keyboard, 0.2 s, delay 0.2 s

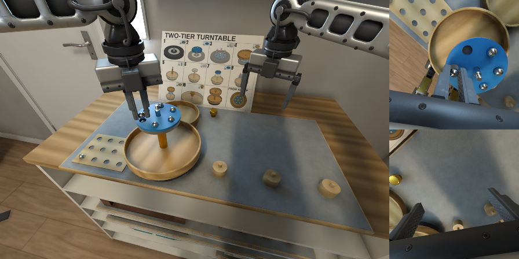R 197 250 424, 0 100 0, 84 0 -55, 110. L -125 228 320, 0 100 0, 94 0 34, 15. Base. Camera 422, 0 66 75, 100 0 0

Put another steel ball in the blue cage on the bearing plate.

L> x4
